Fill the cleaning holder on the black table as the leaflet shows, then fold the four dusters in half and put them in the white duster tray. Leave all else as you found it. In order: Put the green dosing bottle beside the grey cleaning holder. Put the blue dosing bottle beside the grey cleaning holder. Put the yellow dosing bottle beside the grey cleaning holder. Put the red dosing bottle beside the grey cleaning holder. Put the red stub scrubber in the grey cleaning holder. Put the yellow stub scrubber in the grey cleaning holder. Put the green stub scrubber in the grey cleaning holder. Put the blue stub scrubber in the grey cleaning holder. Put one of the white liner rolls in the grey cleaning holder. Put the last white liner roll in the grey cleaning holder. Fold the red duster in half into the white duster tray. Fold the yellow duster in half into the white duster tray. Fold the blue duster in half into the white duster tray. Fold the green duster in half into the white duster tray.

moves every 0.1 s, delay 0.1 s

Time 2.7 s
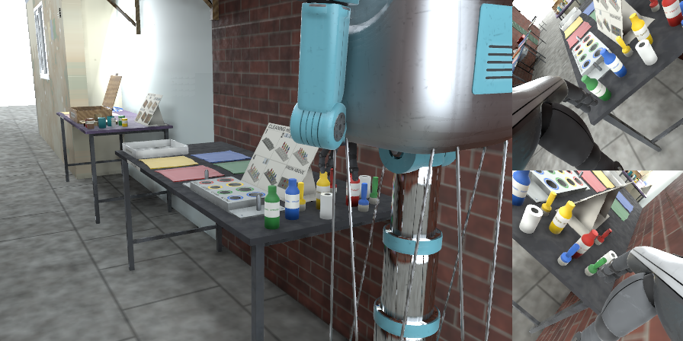C512 R641567633500600500447500585096t515488623i521606624m504606625e696479569 L556566566500600500553500415096t515512623i521394624m504394625e530522483

hold
R498500498 L499500499t500494501i500506501m500506500
R496499494 L496500497t500489501i500511501m500512500
R491497488500499500500 L492500493t500489501i500512501m500512500
R486496483500498500500 L489500489t500488500i500512500m500512500
R482495477500497500500 L485500486t500488500i500511500m500512500
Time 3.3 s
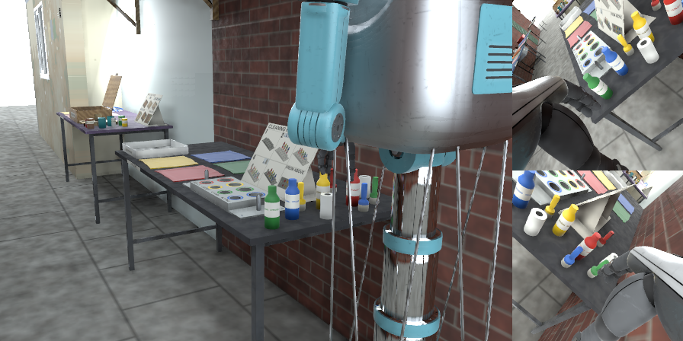C512 R638566630500600500446500584096t515488623i521606624m504606625e696480567 L554566564500600500553500415080t515501624i521406626m504405625e529522481

R479493473500497500500 L481500484t500496500i500502500m500502500
R477493470500497500500 L479500483t501482499i500511499m500507499
R476493469500496500500 L479500482t500496500i500503500m500504500
R475493470500496500500 L479500482t500488500i500508500m500506500e480496482
R475493470500497500500 L479500482t499504500i500498500m500501500e479495482
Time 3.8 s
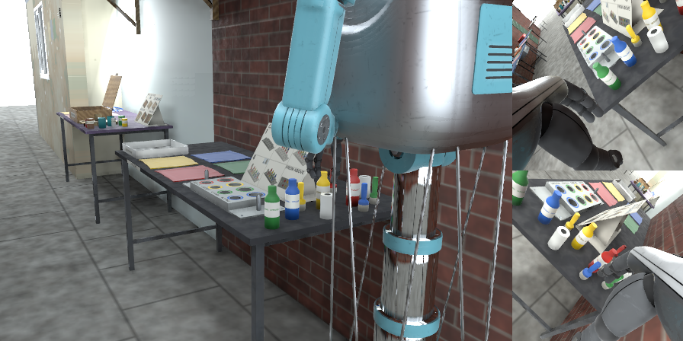C512 R626562614500600500441500581096t515488623i521606624m504606625e697485560 L544566555500600500553500415053t516485624i521418625m504416625e520522471

R476493469500497500500 L479500483e481494482
R476493469499497500500 L480500483e483492481
R476493469499496500500 L480500482i500499500e482491481
R476493470500496500500 L479500482
R478494473500497500500 L481500484
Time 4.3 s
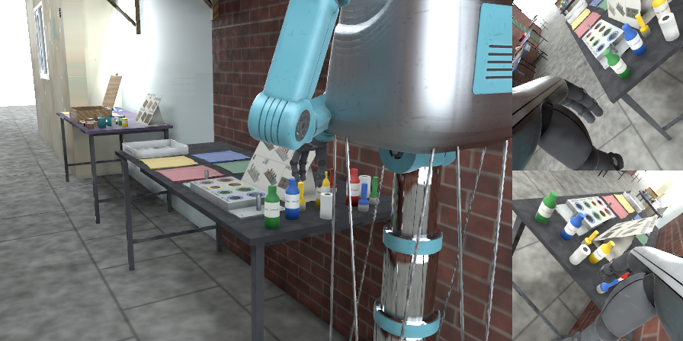C512 R613558598500600500436500577096t515488623i521606624m504606625e694492552 L532566546500600500553500415057t515489624i521417625m504417625e510518461

R481494477500498500500 L484501486
R486496482500498500500 L488500490
R490498487 L492500493
R494499493 L495500496
hold
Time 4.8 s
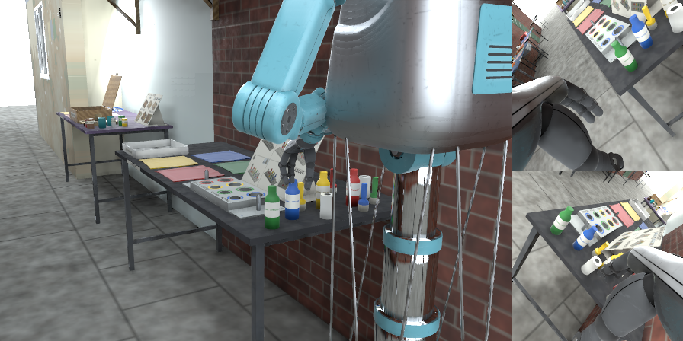C512 R605556587500600500434500575096t515488623i521606624m504606625e690498546 L526566539500600500553500415057t515489624i521417625m504417625e503514454

hold
hold
B504500496
B513501486
B525501472
B537501458
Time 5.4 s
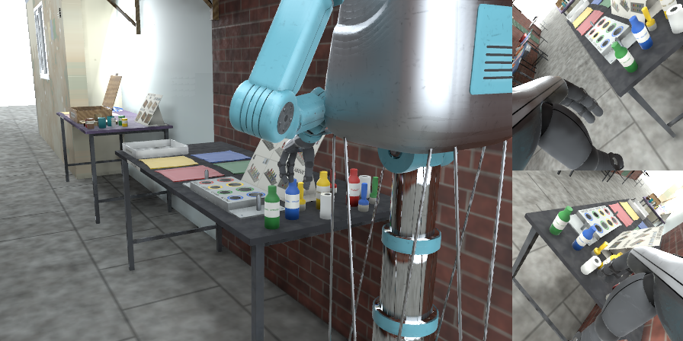C512 R605556588500600501435500576096t515488623i521606624m504606625e689499546 L525566542500600500551500414057t515489624i521417625m504417625e501513457

L498501503 B547501447
B554501440
B559500434
B561500431
B561500431
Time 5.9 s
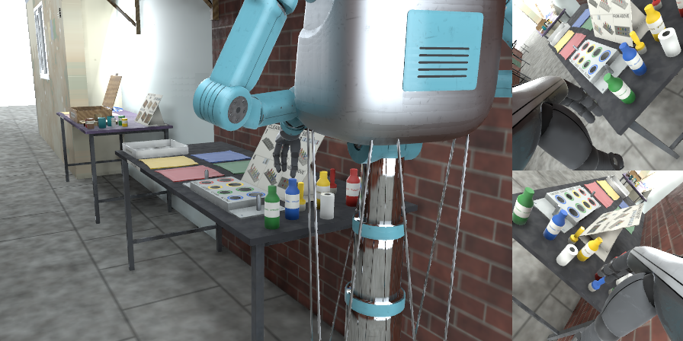C512 R609556606500600500452500588096t515488623i521606624m504606625e682499546 L521566577500600500532500405057t515489624i521417625m504417625e480513499

B558500434
B553500440
B545501449
B535501460
B524501472
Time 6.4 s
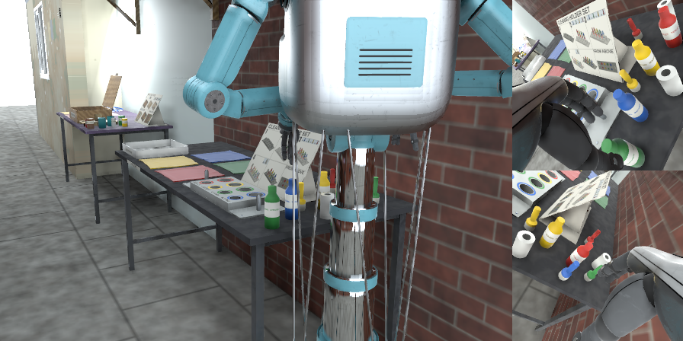C512 R619556625500600500475500597096t515488623i521606624m504606625e675499549 L526566619500600500508500400057t515489624i521417625m504417625e467513552

B512500486
hold
hold
hold
R500500501500499500500
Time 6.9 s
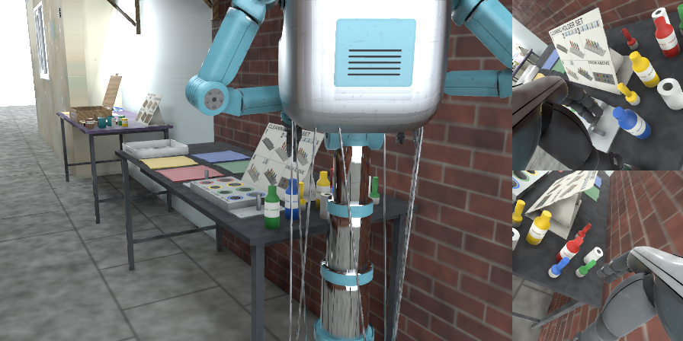C512 R622556628500600500480500598096t515488623i521606624m504606625e674499550 L529566627500600500503500400057t515489624i521417625m504417625e467513564

hold
hold
R500500499
hold
hold
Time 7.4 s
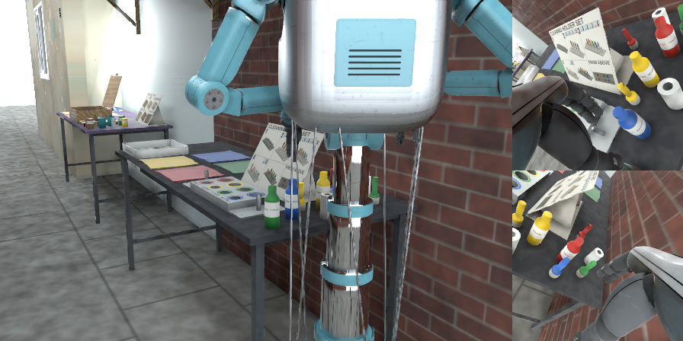C512 R622556629500600500480500598096t515488623i521606624m504606625e675499550 L529566627500600500503500400057t515489624i521417625m504417625e467513564

hold
L496500499500502500500
L490501498500504500500
L482501497500506500500
L476502497500508500500
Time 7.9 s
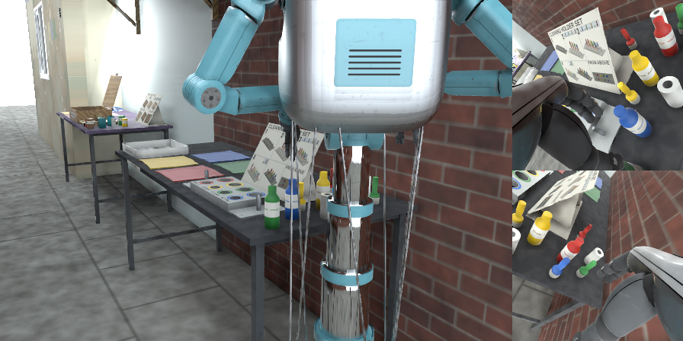C512 R622556629500600500480500598096t515488623i521606624m504606625e675499550 L527566627500600500500500400057t515489624i521417625m504417625e464512564

L474502496500509500500
L475502496500509500500
L481502497500508500500
L487501498500505500500
hold
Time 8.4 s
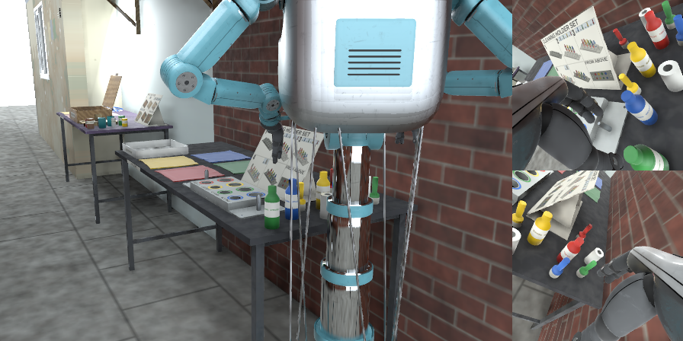C512 R621556629500600500480500598096t515488623i521606624m504606625e675499550 L515567625500600500484500401057t515489624i521417625m504417625e450501563

L498500500
hold
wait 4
R500501500 L500501500
hold
R500501500 L500501500e501502497
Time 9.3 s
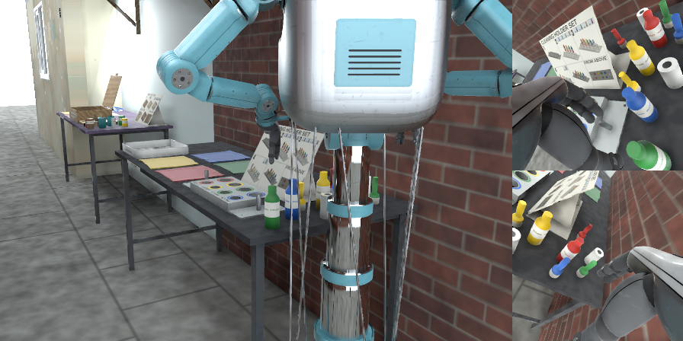C512 R622556629500600500480500598096t515488623i521606624m504606625e674499550 L513567625500600500483500401057t515489624i521417625m504417625e448499563

R500501500e497504497 L500502500e501503496
R500502500e497504497 Le501504497
R500502500e498503498 L501502500
R500502500e499503499 L501502500
R500502500e499503499 L500502500e501503497
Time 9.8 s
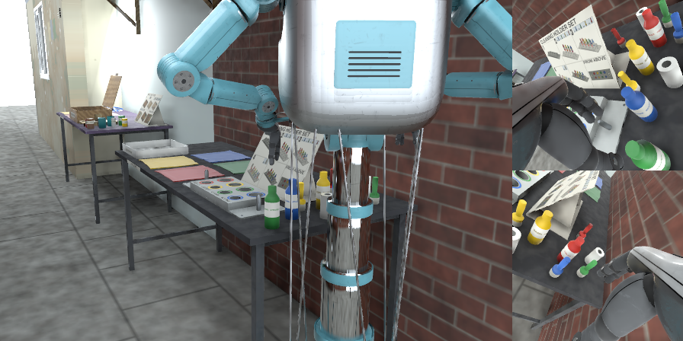C512 R622557629500600500480500598096t515488623i521606624m504606625e674500549 L513568624500600500483500401057t515489624i521417625m504417625e449500562

R500502500e499503499 L499502500e501503495
R500503500e499503499 L500503500e502504496
R500503500e499504499 L500503500e501504497
R500503500e499504499 L500503500e501504497
R500503500e499504499 L500503500e501504497
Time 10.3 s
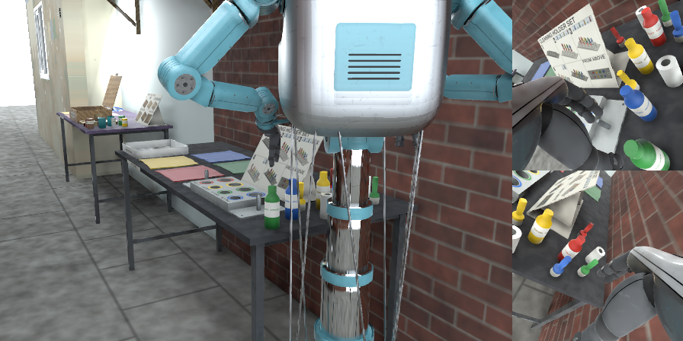C512 R622559629500600500479500598096t515488623i521606624m504606625e673502549 L513570625500600500483500401057t515489624i521417625m504417625e450502560

R500504500e498505499 L500504500e501504498
R500504500e498505499 L500504500e501505498
R500504500e499505499 L500504500e501505497
R500504500e499505499 L501504500e501505497
R500504500e499505499 L500504500e501505497
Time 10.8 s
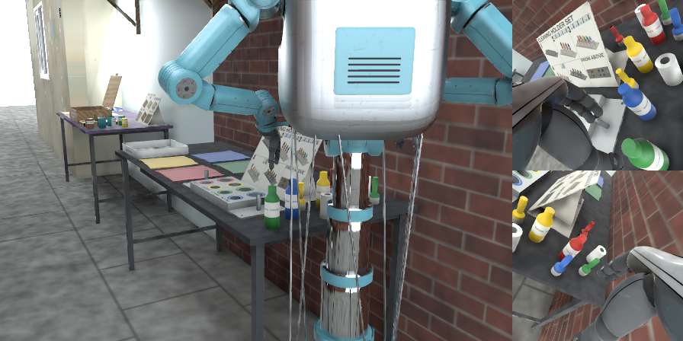C512 R622561629500600500480500598096t515488623i521606624m504606625e672504548 L513572625500600500483500401057t515489624i521417625m504417625e450505559

R500504500e499505499 L500504500e501505497
R500504500e499505499 L500505500e501505497
R500505500e499505499 L500505500e501505497
R500505500e499505499 L500505500e501506497
R500505500e499506499 L500505500e501506497
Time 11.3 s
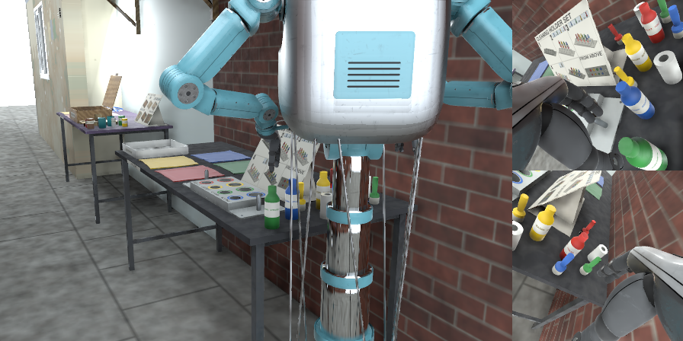C512 R622563629500600500480500598096t515488623i521606624m504606625e672507548 L513574625500600500483500401057t515489624i521417625m504417625e451508558

R500505500e499506499 L500505500e501506497
R500505500e499506499 L500505500e501506498
R500505500e499506499 L500505500e501506498
R500505500e499506499 L500505500e501506497
R500505500e499506499 L500505500e502506497
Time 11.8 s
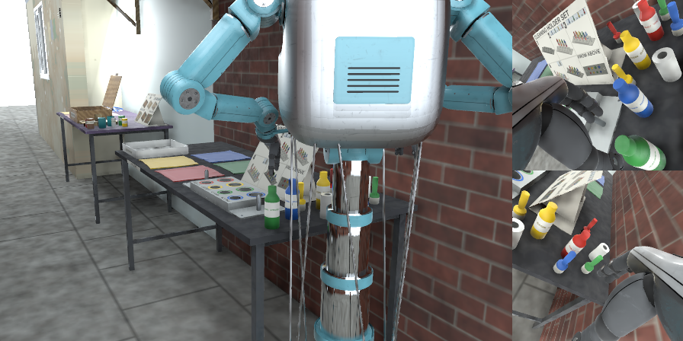C512 R622566629500600500480500598096t515488623i521606624m504606625e671510547 L513577625500600500483500401057t515489624i521417625m504417625e452511557

R500505500e499506499 L500505500e502506497
R500506500e499506499 L500506500e501506498
R500506500e499506499 L500506500e501506498
R500505500e499506499 L500505500500501500500e501506498
R500505500e499506499 L500505500e502506497
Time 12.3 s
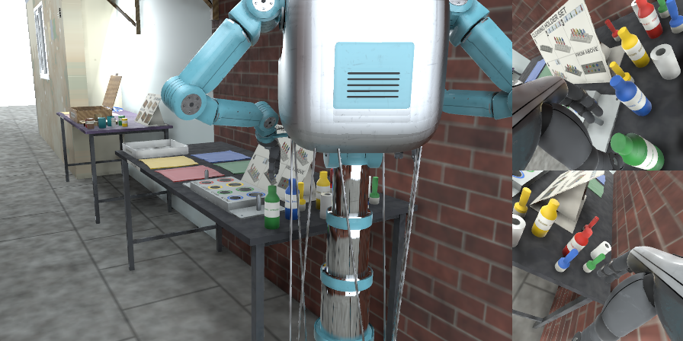C512 R622569629500600500479500598096t515488623i521606624m504606625e670513547 L513580624500600500483500401057t515489624i521417625m504417625e453515555

R500506500e499506499 L500505500e502506498
R500506500e499506499 L500506500e502506498
R500505500e499506499 L500506500e502507498
R500505500e499506499 L500506500e502506498
R500505500e499505499 L500505500e502506498
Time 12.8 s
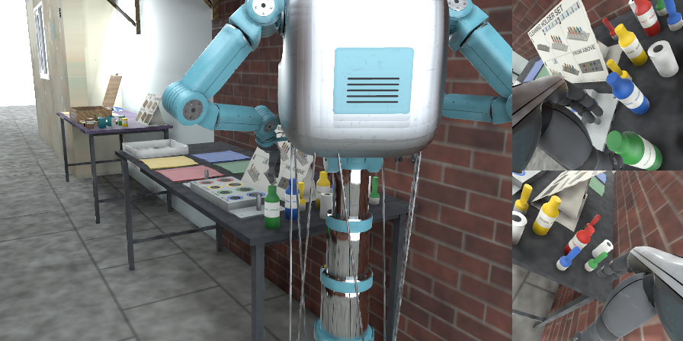C512 R622572629500600500480500598096t515488623i521606624m504606625e670517546 L513583624500600500482500402057t515489624i521417625m504417625e454518554

R500505500e499505500 L500505500e502506498
R500505500e499506500 L500505500e502506498
R500505500e499506499 L500505500e502506498
R500505500e499506499 L500505500e502506498
R500505500e499505499 L500505500e502506498
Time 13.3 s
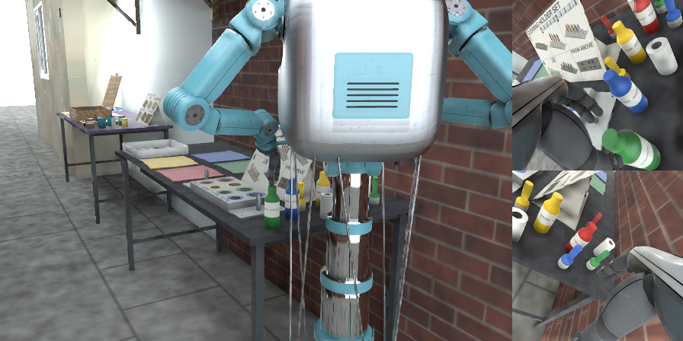C512 R622575629500600500480500598096t515488623i521606624m504606625e669520546 L513586625500600500482500402057t515489624i521417625m504417625e455521553

R500505500e499505499 L500505500e502505498
R500505500e499505499 L500504500e502505498
R500505500e499505500 L500504500e502505498
R500504500e499505500 L500504500e502505498
R500504500e499505499 L500505500e502505498
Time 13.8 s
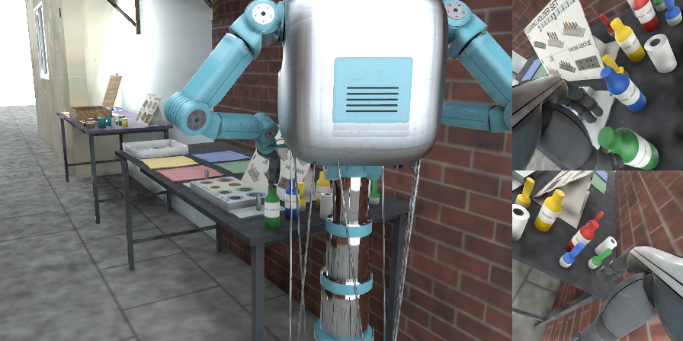C512 R622577629500600500479500598096t515488623i521606624m504606625e669522545 L513588625500600500482500402057t515489624i521417625m504417625e456524552

R500504500e499505499 L500504500e502505498
R500504500e499504499 L500504500e501505498
R500504500e499504499 L500504500e501504499
R500503500e499504500 L500504500e502504498
R500503500e499503500 L500503500e502504498
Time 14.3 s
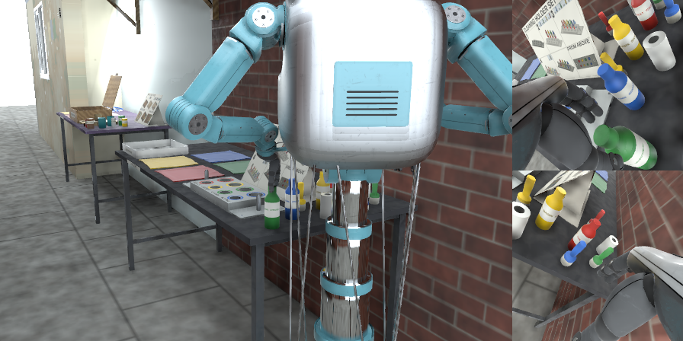C512 R622579629500600500480500598096t515488623i521606624m504606625e668525545 L513591625500600500482500402057t515489624i521417625m504417625e456527551

R500503500e499503499 L500503500e502504498
R500503500e499503499 L500503500e502504498
R500503500e499503499 L500503500e502503498
R500502500e499503499 L500502500e502503498
R500502500 L500502500
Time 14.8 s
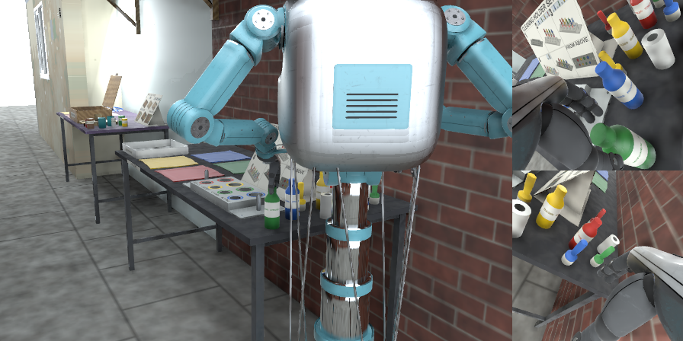C512 R622581629500600500479500598096t515488623i521606624m504606625e668526545 L513592625500600500482500402057t515489624i521417625m504417625e457529550

R500502500 L500502500
R500502500
R500502500 L500501500e502503497
L500501500e503504496
R500501500 Le503503497
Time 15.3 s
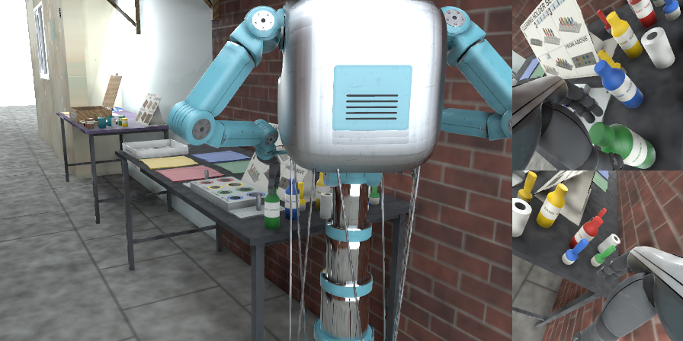C512 R622582629500600500479500598096t515488623i521606624m504606625e667527545 L513593625500600500482500402057t515489624i521417625m504417625e458530549

L500501500
hold
Re497502498
hold
hold
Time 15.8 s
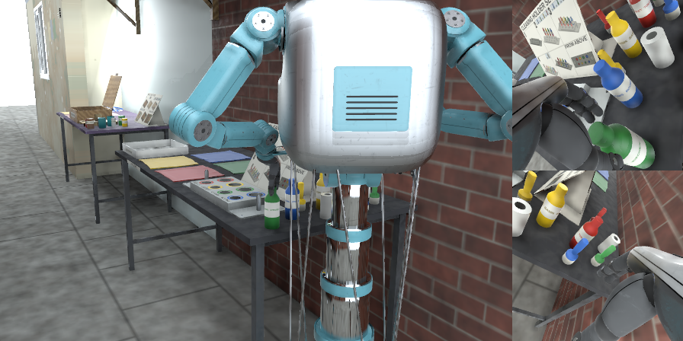C512 R622582629500600500480500598096t515488623i521606624m504606625e667528544 L513593625500600500482500402057t515489624i521417625m504417625e459531548

hold
Lt500495500i500505500m500505500
hold
Lt500495500i500505500
Lt500496500i500505500m500504500
Lt500496500i500505500m500504500
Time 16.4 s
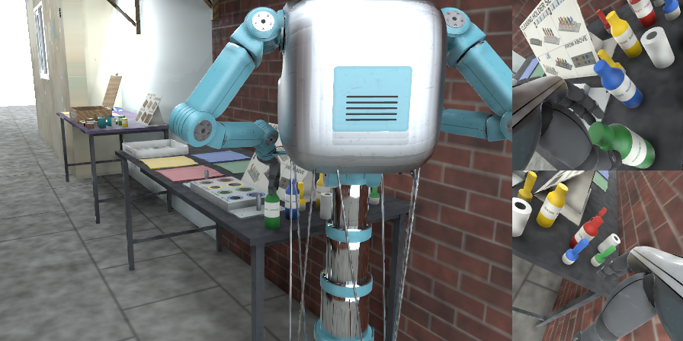C512 R622582629500600500480500598096t515488623i521606624m504606625e667528544 L513593625500600500482500402047t515484624i521422625m504421625e459531548

Lt500496500i500505500m500504500
Lt500496500i500505500m500504500
Lt500496500i500505500m500504500
Lt500496500i500505500m500504500
Lt500496500i500505500m500504500
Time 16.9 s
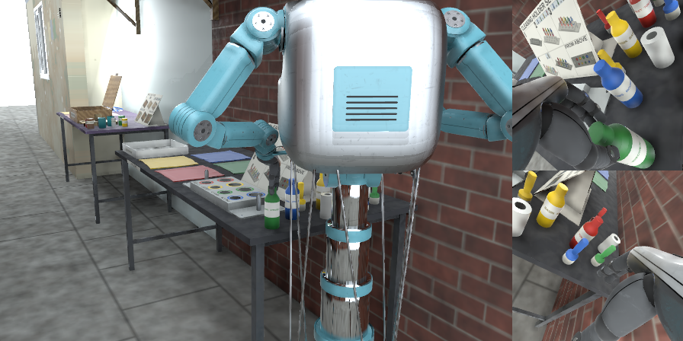C512 R622582629500600500480500598096t515488623i521606624m504606625e667528544 L513593625500600500482500402034t515478624i521430625m504428625e459531548

Lt500496500i500505500m500504500
Lt500496500i500505500m500504500
Lt500496500i500505500m500504500
Lt500496500i500506500m500504500
Lt499500500i500500499m500504501
Li500499499m500504500
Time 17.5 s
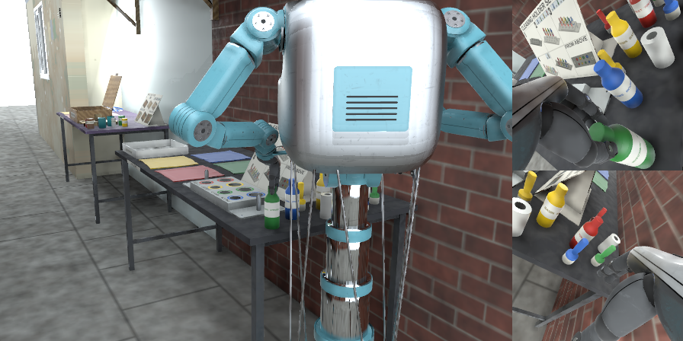C512 R622582629500600500480500598096t515488623i521606624m504606625e667528544 L513593625500600500482500402023t515474625i521436626m504434625e459531548

Lt500495499i500505499m500500499
Lt501486497i500510498m500502498
hold
Lt501486496i499510497m500504499
Lt502486496i499510497
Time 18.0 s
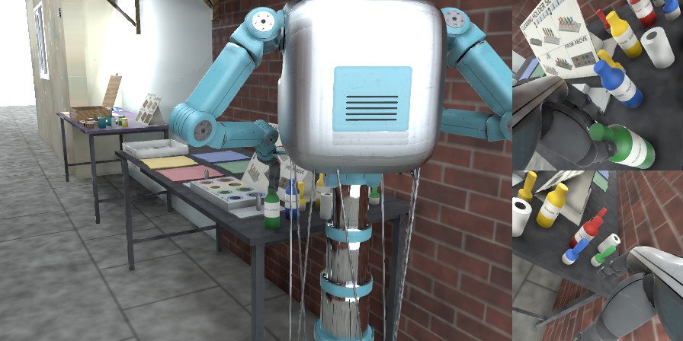C512 R622582629500600500480500598096t515488623i521606624m504606625e667528544 L513593625500600500482500402020t515472624i522438626m504435625e459531548

hold
Li499511497
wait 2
L500496500
L499492500
L499485501t502485496i499511496m500505498
L499479503
L496474507500498500500t502483495i499513495
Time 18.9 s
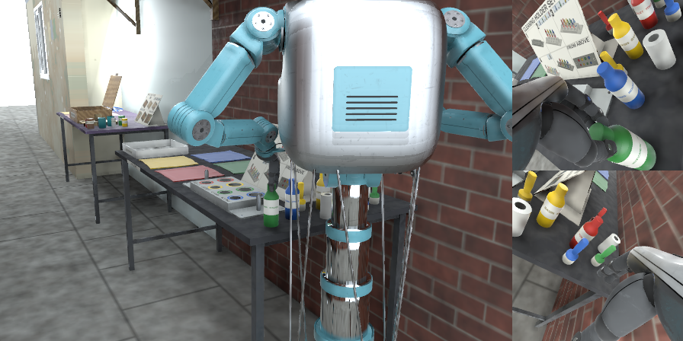C512 R622582629500600500480500598096t515488623i521606624m504606625e667528544 L513590625500600500482500402020t515472624i521438626m504435625e458530548

L492473512500497500500t502481494i499514495m500506498
L488476517500495500500
L486480521500494500500
L485483524500493500500t502481494
L485485526500493500500
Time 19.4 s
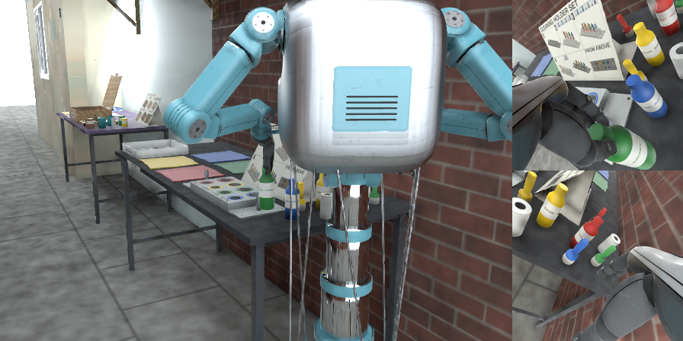C512 R622582629500600500480500598096t515488623i521606624m504606625e667528544 L508577632500600500489500401019t515472624i522439626m503436625e455529554

L486487527500493500500
L487489528500493500500
L489491529500493500500
L490494530500493500500
L491495531500493500500
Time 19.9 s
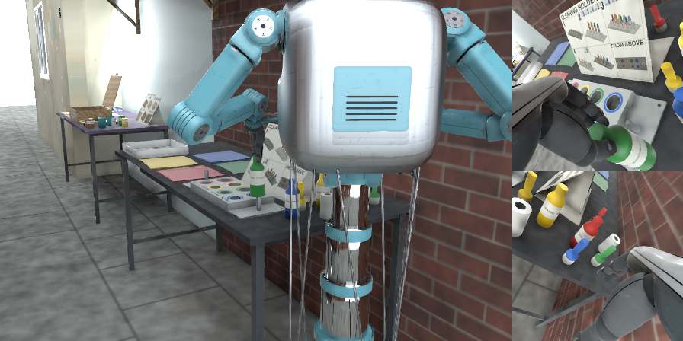C512 R622582629500600500480500598096t515488623i521606624m504606625e667528544 L500571647500600500502500400019t515471624i522439626m503436625e456532565

L492496532500493500500
L493497532501493501500
L493497531501493501500
L494497527500494500500
L495497522500496500500
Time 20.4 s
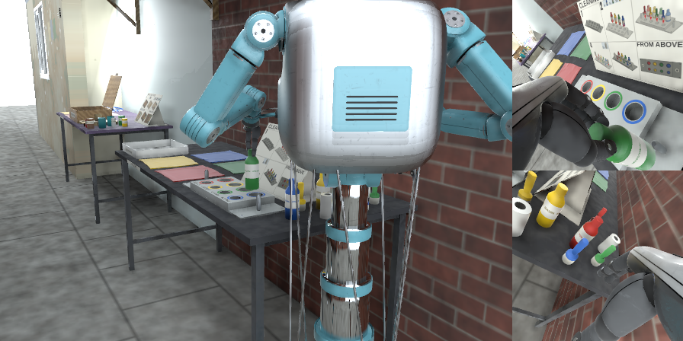C512 R622582629500600500480500598096t515488623i521606624m504606625e667528544 L496569664500600500515500401019t515471624i522439626m503436625e462536579

L496498515500497500500
L497498510501498500500
L499499505
hold
hold
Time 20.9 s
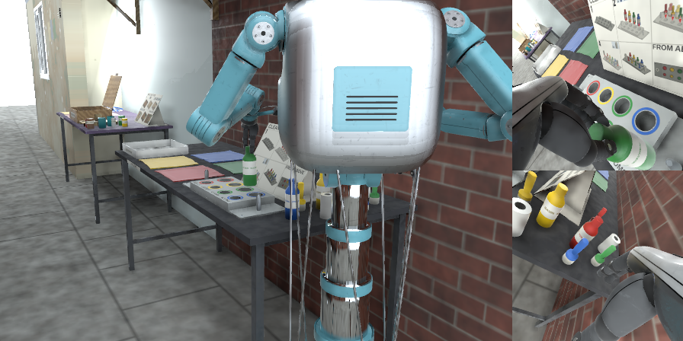C512 R622582629500600500480500598096t515488623i521606624m504606625e667528544 L494569672500600500521500402019t515471624i522439626m503436625e464536585

L500499503
L499500508
L498501514
L497501519
L497501524500499500500
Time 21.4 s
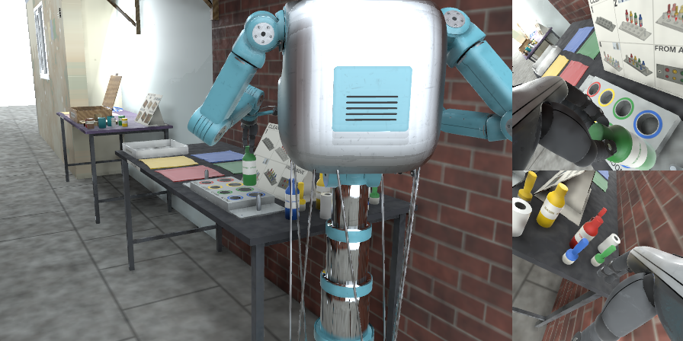C512 R622582629500600500480500598096t515488623i521606624m504606625e667528544 L493569675500600500520500402019t515471624i522439626m503436625e465536587

L496502528
L496502530
L496501530
L496502529
L496502529
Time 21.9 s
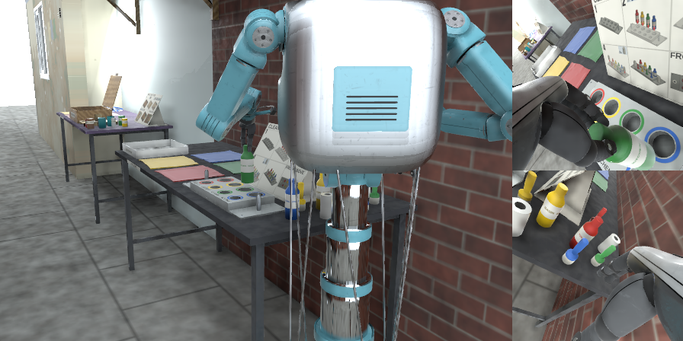C512 R622582629500600500480500598096t515488623i521606624m504606625e667528544 L491570690500600499521499402019t515471624i522439626m503436625e470534599

L496502530i498515494m501506497
L496503530500500501500
L496507528
L496511525
L497514520
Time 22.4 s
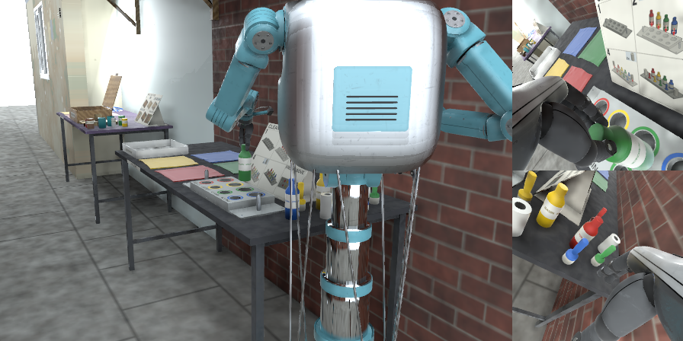C512 R622582629500600500480500598096t515488623i521606624m504606625e667528544 L489573706500600499521499402019t515472624i520439625m504436625e476529612

L498514514
L499512508
L500508504
L499504502
hold
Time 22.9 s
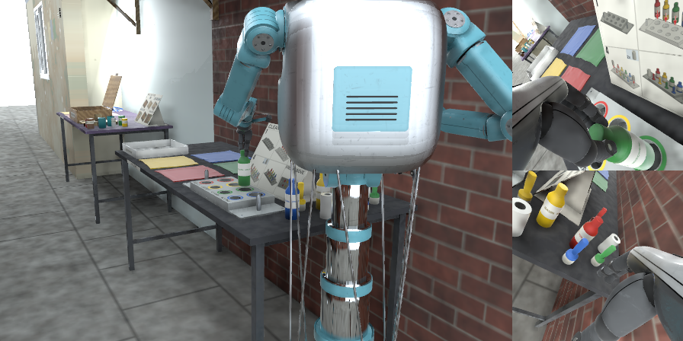C512 R622582629500600500480500598096t515488623i521606624m504606625e667528544 L488580713500600499521499402019t515472624i520439625m504436624e481527618

L500499500
hold
hold
L501501500
L502503500
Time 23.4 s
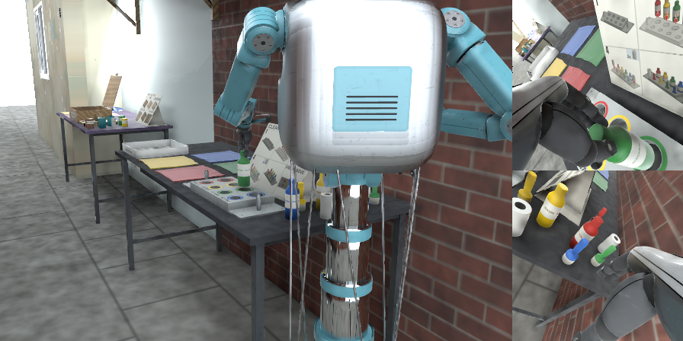C512 R622582629500600500480500598096t515488623i521606624m504606625e667528544 L488580713500600499521500402019t515472624i520439625m504436624e481527618

L503505500
L503505500
L502505500
L501505500
L500505500
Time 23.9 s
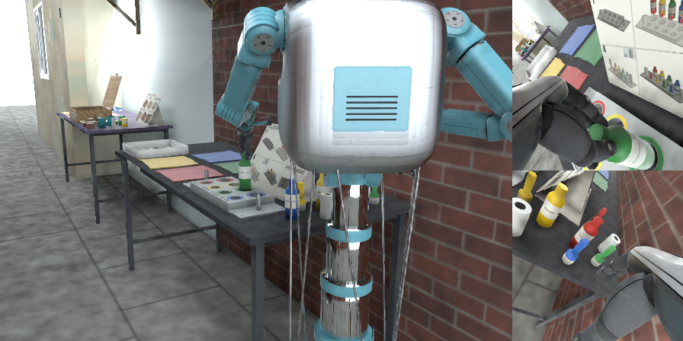C512 R622582629500600500480500598096t515488623i521606624m504606625e667528544 L489583713500600499521499402019t515472624i520439625m504436624e482527618

L500504500
L500504500
L500505499
L500505500
L500505500t501481495i500514495
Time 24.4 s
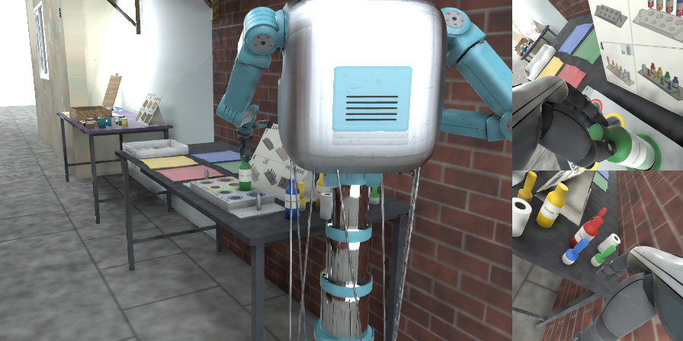C512 R622582629500600500480500598096t515488623i521606624m504606625e667528544 L489586713500600499521500402019t515472624i520439625m504436624e483527618

L500505500
L500505500
L500505500
L500505500
L500504500
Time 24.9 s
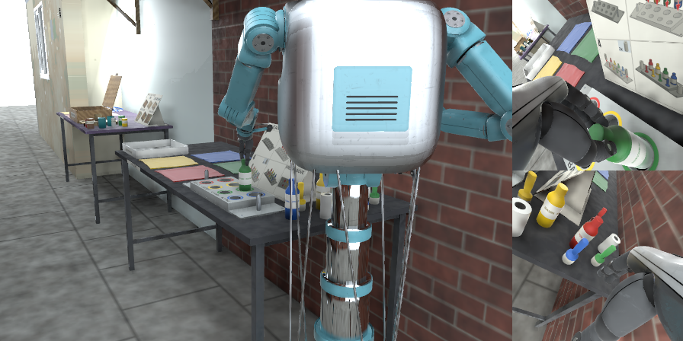C512 R622582629500600500480500598096t515488623i521606624m504606625e667528544 L489589713500600499521500402019t514472625i521439625m504436625e484527619

L500502500
L500502500
L500502500
L500502500
L500502500
